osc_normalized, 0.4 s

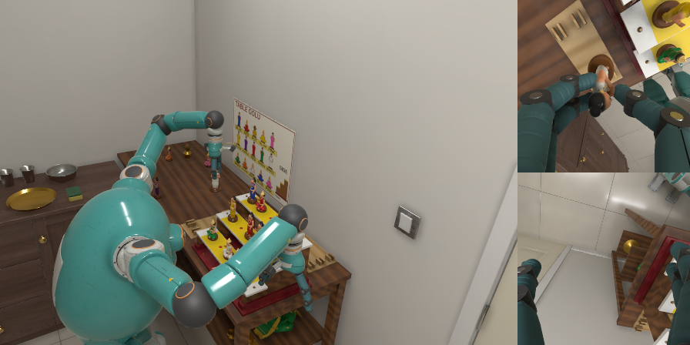R 402 -418 1139, 1 0 -100, -53 85 -1, 126, tips 0 -75 145, 12 75 146, -12 74 146. L 366 291 1141, 2 0 -100, -33 -94 -1, 15, tips 0 18 145, 12 -14 147, -12 -14 146. Base. Camera 44 -1161 1907, 30 84 -45, 95 -31 5

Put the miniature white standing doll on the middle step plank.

[0.000, 0.000, 0.000, 0.000, 0.000, 0.000, -1.00, 0.000, 0.000, 0.000, 0.000, 0.000, 0.000, 0.000, 0.000, 0.000, -0.354, -0.347, 0.189, 0.002, -0.002, -0.352, 1.00, 0.000, 0.000, 0.000, 0.000, 0.000, 0.000, 0.000, 0.000, 0.000, 0.000, 0.000, 0.000]
